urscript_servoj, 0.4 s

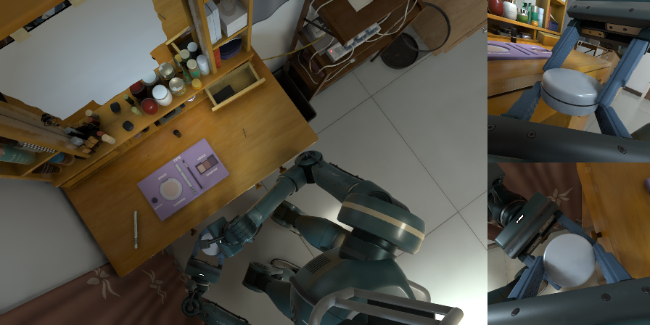R joints 29 17 -55 117 -148 83 9, 382 43 25, 29 46 -84, 85 -53 0, 73. L joints -2 5 -2 91 -86 80 -92, 383 40 -5, 13 -99 -2, -99 -13 1, 74. Torso joints 314. Base. Camera 358 -130 1097, 4 -10 -99, -91 -43 1
servoj([0.5008, 0.2981, -0.9560, 2.0459, -2.5868, 1.4559, 0.1514]) # right
rq_move(86) # right
servoj([-0.0426, 0.0921, -0.0406, 1.5798, -1.4925, 1.3983, -1.5987]) # left
rq_move(83) # left
set_torso([0.314])
set_base([0.000, 0.000, 0.0000])

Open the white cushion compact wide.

servoj([0.5010, 0.2981, -0.9555, 2.0456, -2.5857, 1.4561, 0.1510]) # right
rq_move(50) # right
rq_move(110) # left
set_base([0.000, 0.000, -0.0001])
